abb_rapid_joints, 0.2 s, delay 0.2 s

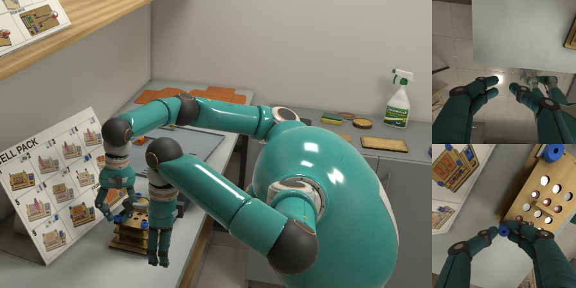R joints 133 15 -77 55 103 -94 -130, 515 143 101, 1 1 -100, -94 -33 -1, 14, tips 0 -18 146, 12 12 146, -12 13 147. L joints 118 115 -66 119 -63 104 -58, 360 392 171, 0 0 -100, -8 -100 0, 17, tips 0 18 145, 12 -17 146, -12 -17 147. Torso joints 380. Base. Camera 229 1321 858, 3 -91 -41, -100 -6 6
T_ROB_R: MoveAbsJ [132.8,14.6,-77.2,55.2,102.9,-94.4,-129.8], vmax, fine, tool0;
T_ROB_R: g_MoveTo 14.0;
T_ROB_R: Set_thumb [0.0,-18.4,145.7];
T_ROB_R: Set_index [11.5,12.2,146.4];
T_ROB_R: Set_middle [-11.5,13.0,146.8];
T_ROB_L: MoveAbsJ [117.9,114.8,-66.0,119.5,-63.1,103.8,-58.2], vmax, fine, tool0;
T_ROB_L: g_MoveTo 17.4;
T_ROB_L: Set_thumb [0.0,17.5,145.0];
T_ROB_L: Set_index [11.5,-17.1,146.2];
T_ROB_L: Set_middle [-11.5,-16.8,146.6];
Set_torso [380.5];
Set_base [0.0,0.0,0.0];

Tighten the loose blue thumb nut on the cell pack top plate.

T_ROB_R: MoveAbsJ [134.0,15.2,-79.7,55.7,105.4,-92.8,-76.1], vmax, fine, tool0;
T_ROB_R: g_MoveTo 0.0;
T_ROB_R: Set_thumb [0.0,-6.3,140.7];
T_ROB_R: Set_index [11.5,5.1,143.1];
T_ROB_R: Set_middle [-11.5,3.1,142.7];
T_ROB_L: MoveAbsJ [114.2,114.9,-62.3,119.3,-62.7,103.6,-58.4], vmax, fine, tool0;
T_ROB_L: g_MoveTo 17.6;
T_ROB_L: Set_thumb [0.0,17.6,145.0];
T_ROB_L: Set_index [11.5,-16.7,146.4];
T_ROB_L: Set_middle [-11.5,-16.1,146.6];
